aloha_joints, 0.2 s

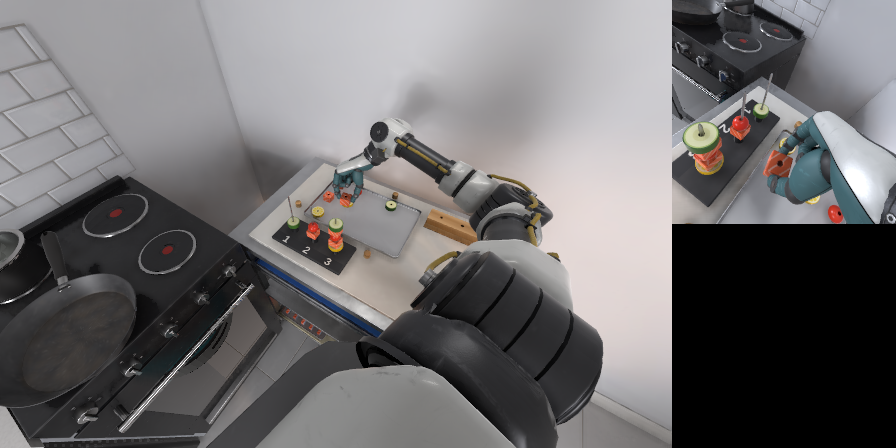R joints 7 65 93 94 -70 -22, 426 -444 160, -13 26 -96, 89 45 0, 16, tips 15 23 125, 16 64 126, 6 44 67, -10 41 59, -22 40 54. Torso joints 451. Base. Head -43 50. Camera 47 -59 688, 47 -43 -77, -68 -73 0
[0.114, 1.134, 1.617, 1.646, -1.217, -0.384, 0.17, 0.015, 0.023, 0.125, 0.016, 0.064, 0.126, 0.006, 0.044, 0.067, -0.010, 0.041, 0.059, -0.022, 0.040, 0.054, 0.451, 0.000, 0.000, 0.000, -0.745, 0.880]

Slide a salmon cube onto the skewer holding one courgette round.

[0.263, 0.965, 1.688, 1.408, -1.332, -0.168, 0.01, 0.015, 0.030, 0.124, 0.016, 0.058, 0.124, 0.006, 0.044, 0.067, -0.010, 0.041, 0.060, -0.021, 0.040, 0.054, 0.451, 0.000, 0.000, 0.000, -0.745, 0.880]
